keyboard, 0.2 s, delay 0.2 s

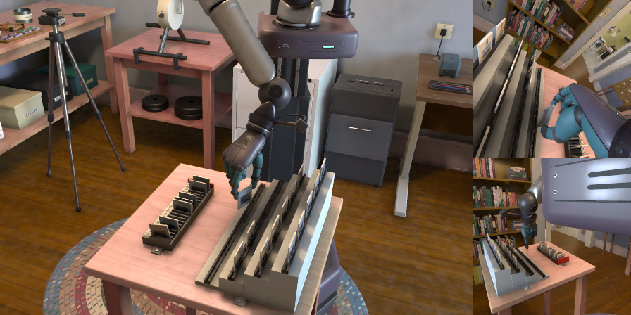R 29 608 882, 0 100 -1, -68 0 -73, 29, tips 15 16 124, 15 76 125, 6 44 67, -10 40 60, -21 39 54. Base. Camera 720, 1 51 86, 100 -2 0

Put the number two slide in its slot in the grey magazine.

> a28 w30 e16 x15 little 0 1 -1
